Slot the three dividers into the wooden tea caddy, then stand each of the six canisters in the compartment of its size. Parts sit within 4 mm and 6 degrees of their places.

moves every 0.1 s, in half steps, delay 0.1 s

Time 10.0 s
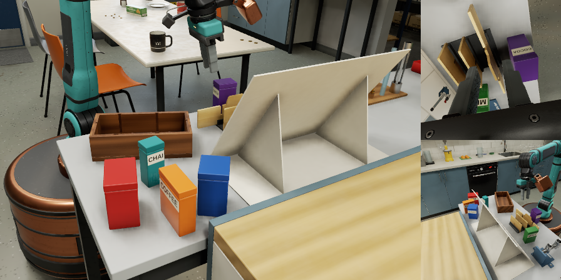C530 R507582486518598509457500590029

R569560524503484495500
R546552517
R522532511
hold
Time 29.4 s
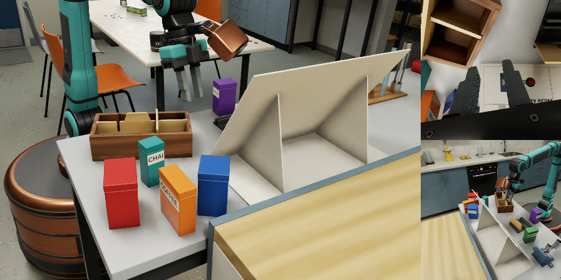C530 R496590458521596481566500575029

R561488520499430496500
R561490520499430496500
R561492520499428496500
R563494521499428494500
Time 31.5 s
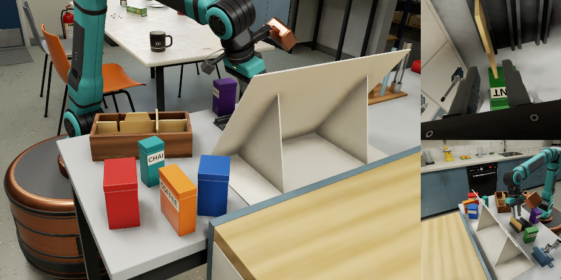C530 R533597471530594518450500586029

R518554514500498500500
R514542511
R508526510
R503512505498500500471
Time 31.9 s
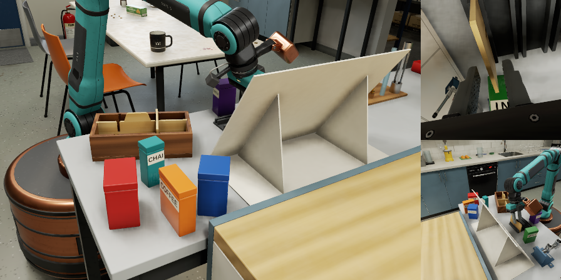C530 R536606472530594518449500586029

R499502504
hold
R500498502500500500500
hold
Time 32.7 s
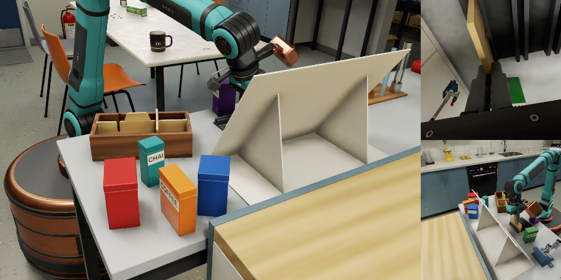C530 R536608473530594518449500586004

R492426500500504500500
R482402498500512500500
R461392490500530498500
R440396484500548498500
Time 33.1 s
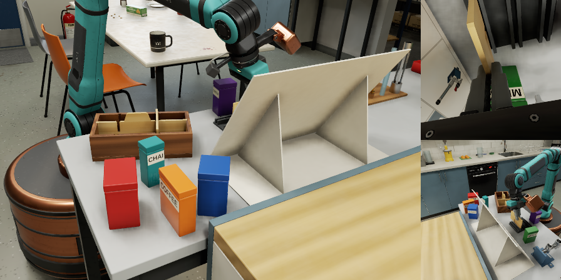C530 R535597472531594517452500588004

R423414479500562498500
R413434475500570498500
R409454474498574498500
R405468473498574498500
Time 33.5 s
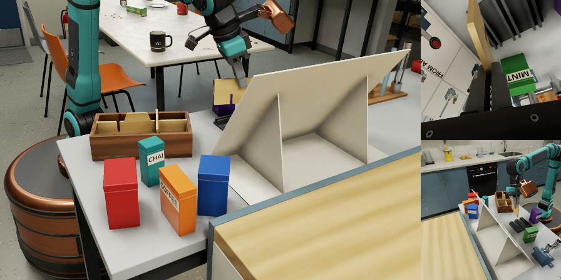C530 R523584468536593507483499599004

R403476473498574498500
R402484472498574498500
R400488470498574498500
R398490472496574497500
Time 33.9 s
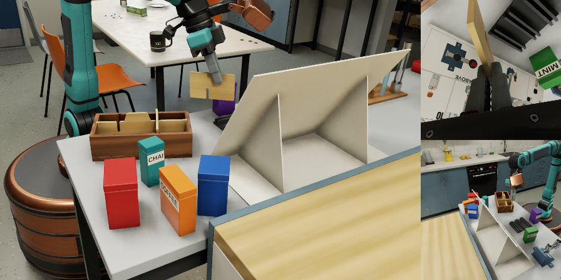C530 R508581463537593492524499597004

R398492472496574499500
R396494471496574499500
R396494471496574499500
R396494471496574499500
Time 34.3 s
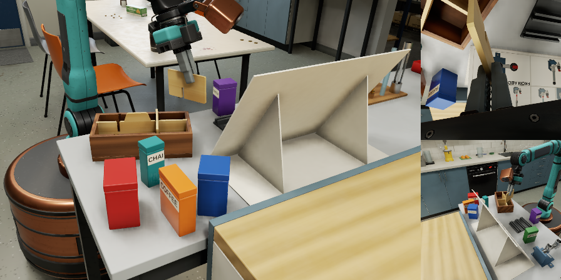C530 R492580458531592477561499579004

R395494473496574499500
R393494473498574500500
R387496472498574500500
R381500472498572502500
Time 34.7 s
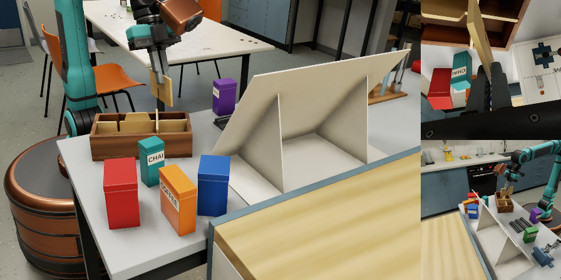C530 R476579453521591465587499549004

R379504472498562502500
R383510475498548502500
R404516479498528502500
R432522484
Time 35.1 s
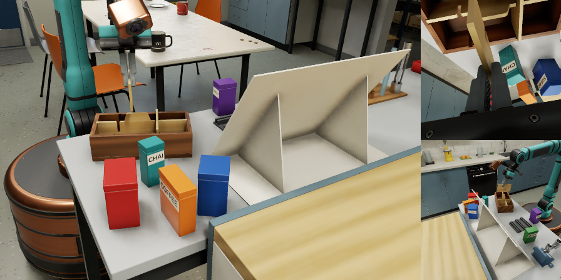C530 R457581448508591460598499517004

R463516493
R482510498500502502500
hold
hold
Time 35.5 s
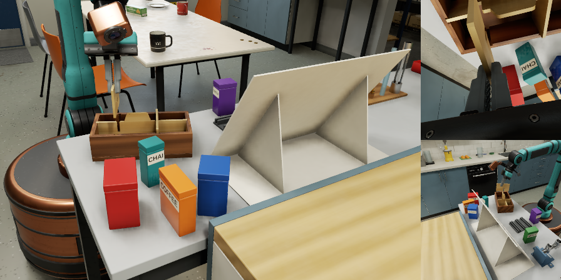C530 R451583447506591459599500514004

hold
R498508502
R498520502
R500534502
R500542502
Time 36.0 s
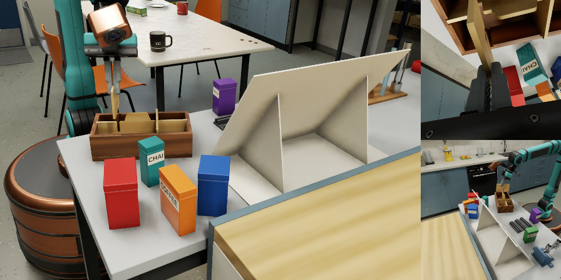C530 R451585447506591459599500514004

R499540504
R499532504
R499522506
R499518506
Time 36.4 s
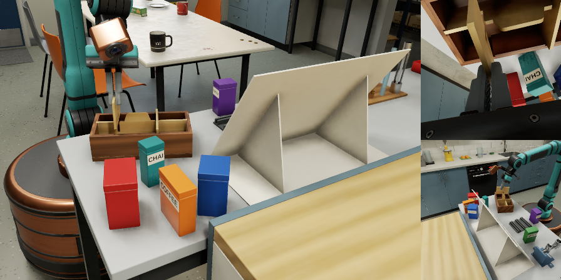C530 R451591447506591459599500514004

R499518504504500501500
R498524500506500501500
R498532498512500502500
R498538498512500502500
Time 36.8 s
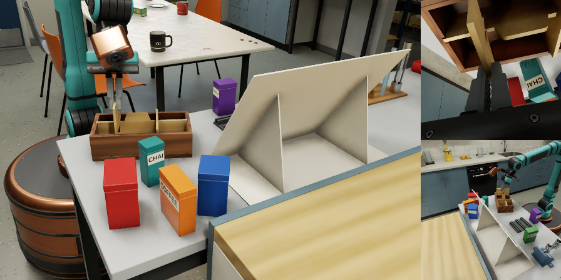C530 R451595447505591460599500514004

R500538498
R500536500
R500532502
R497530504
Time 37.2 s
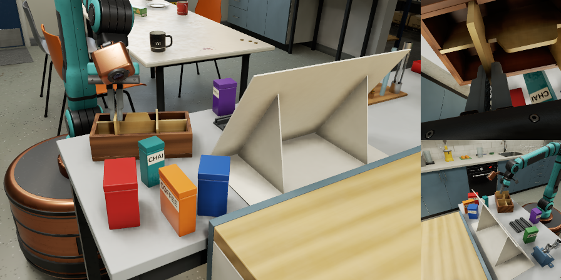C530 R451601446504593465599500514004

R498524502
R498520502
hold
hold
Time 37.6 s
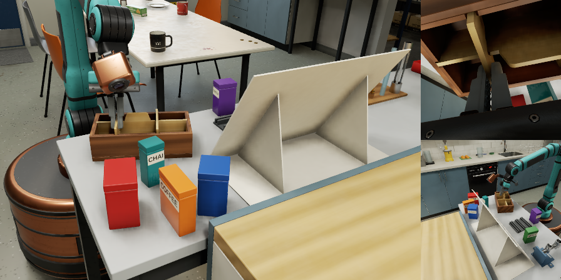C530 R451606446504593465599500513004

R500500502500500500500
hold
hold
R500500502500500500512
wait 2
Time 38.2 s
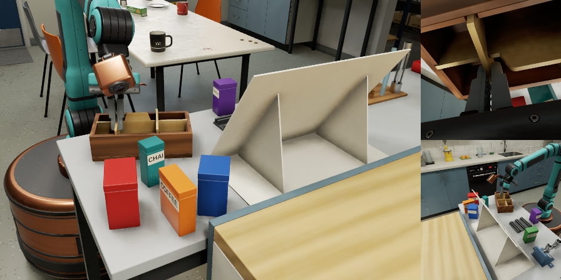C530 R451606446504594465599500513005

hold
R499486506
R498470512
R501446515
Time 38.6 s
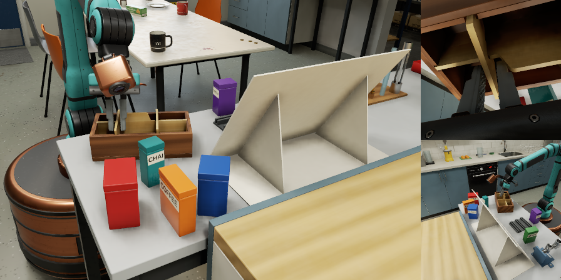C530 R451606446504594465599500513016

R506424511500496500500
R520418492500486500500
R536426464500472500500
R551444439500462500517
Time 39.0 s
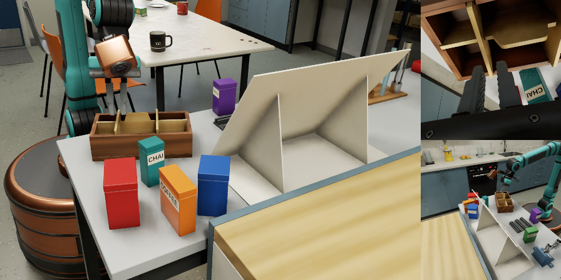C530 R452595447506594465599500517016

R556458423500454498500
R559468418500452498528
R557472418498450498500
R557478419498454498517
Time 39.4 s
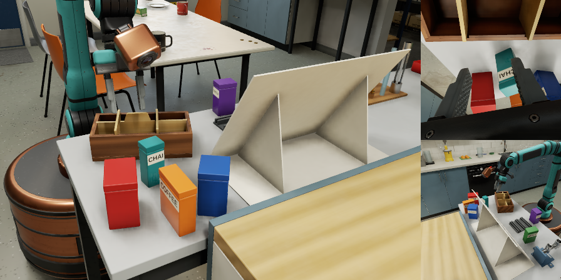C530 R461589435514594468591500540050

R555484419498458500500
R549496428498468500500
R540508441500480500500
R528512461
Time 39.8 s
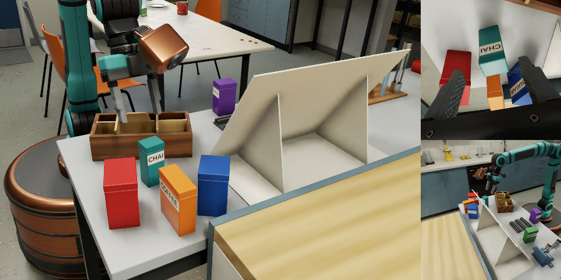C530 R470587422521594472580500560067

hold
hold
hold
hold
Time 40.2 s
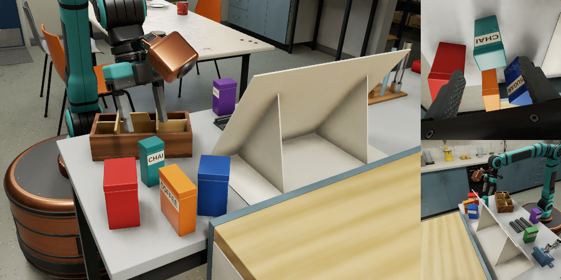C530 R473589418522594473579500562067

hold
R502510498
R505524495498498498500
R508542489
R511552486
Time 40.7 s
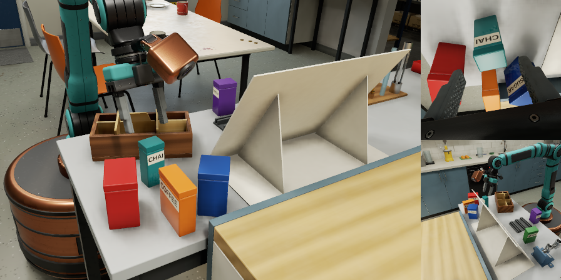C530 R473590418522594472579500562067

R511550486
R511542488
hold
R502510500
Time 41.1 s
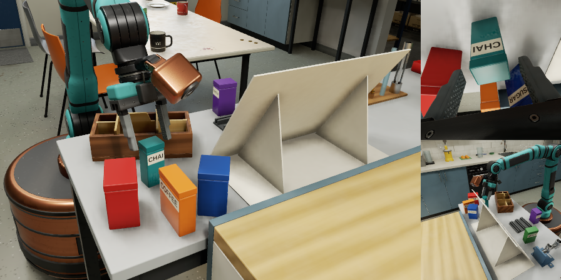C530 R475599415523593472578500562067

R500500502
R500498502500500500460
R500498502500500500460
R498498502500500500460
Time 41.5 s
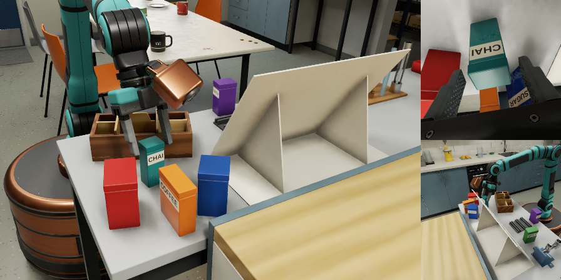C530 R476600415523593472578500562061

R497496504498500500460
R498494502498500500490
R500480502500500500490
R499460504500500500490
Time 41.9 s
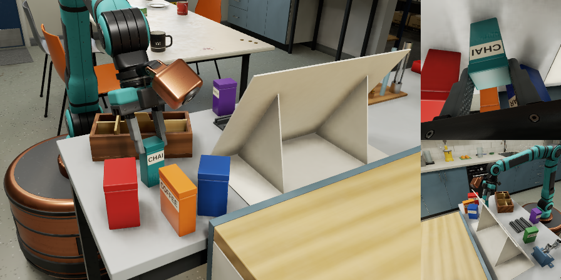C530 R476600415523593472578500562042

R497430505500502500500
R491404513500506500500
R478386528500516500500
R462384549500528500500
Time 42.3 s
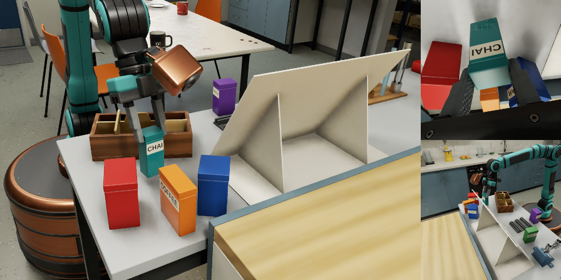C530 R475592415523593472579500561042

R442398574500536500500
R429418592500540500500
R420444604500542502500
R415464612500542502500
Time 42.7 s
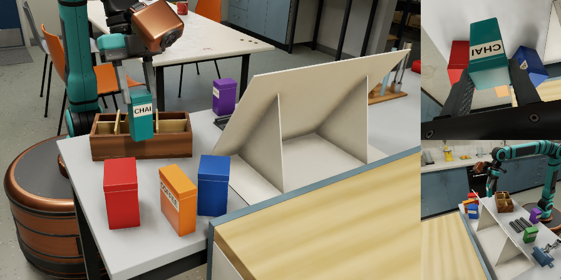C530 R468576424518593469588499547042

R412478617500544502500
R410486617500542500500
R415496612500536500500
R425504599502526500500
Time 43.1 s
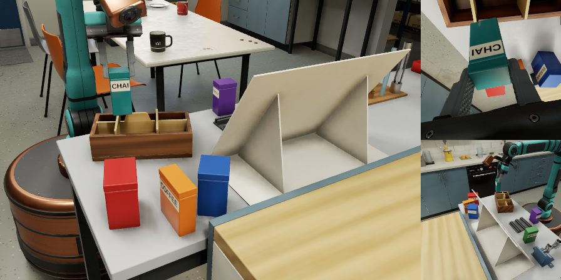C530 R454571442510593465597499525042

R444514577
R461520553502508502500
R478516530
hold
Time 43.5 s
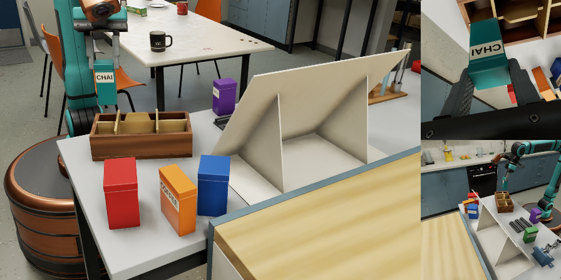C530 R444573455505593465599499514042

hold
hold
hold
R500506502
R500514502
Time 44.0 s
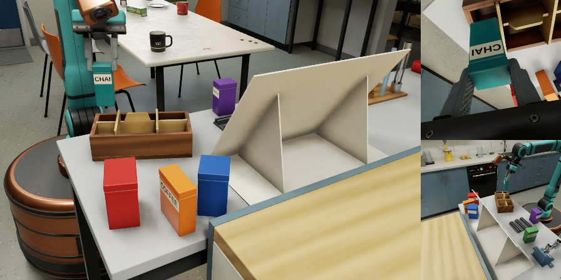C530 R443574457504594465599500513042

R500526502
R500532502
R500536502
R500536502
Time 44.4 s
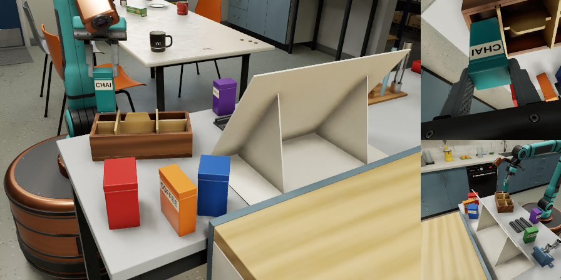C530 R443579457504594465599500513042

R498540502
R498542502
R498546502498498498500
R497552504
